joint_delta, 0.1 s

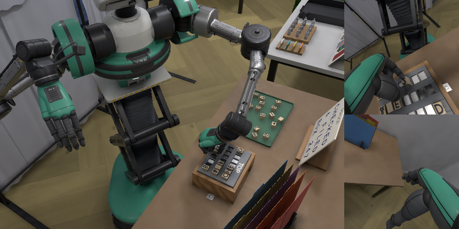R joints 24 71 23 139 80 -106 41, 352 -302 365, 0 0 -100, 100 0 0, 96, tips 15 -12 123, 21 106 124, 4 106 125, -13 107 122, -28 104 102. L joints 92 31 -101 83 116 -88 -98, 435 110 107, 5 19 -98, 85 51 14, 6, tips 15 -32 124, 16 -62 125, 7 -45 63, -10 -43 56, -22 -42 51. Torso joints 270. Base. Camera 983 -316 954, -64 31 -70, 48 88 -5

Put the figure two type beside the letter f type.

Rt500500500i500500500m500500500r500500500 L490510510501509506483494t501487496i502513495m500500500r500501500l500500500
